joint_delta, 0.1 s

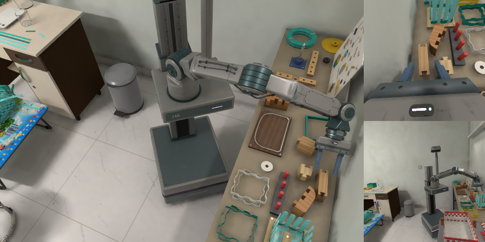R joints -30 66 42 67 92 -81 120, 610 420 93, 61 -37 -70, -53 -85 -1, 54. Torso joints 486. Base. Camera 1016 -167 1104, -61 9 -79, 22 97 -6

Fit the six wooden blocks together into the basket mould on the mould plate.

R506498499502499504496500 B500500500
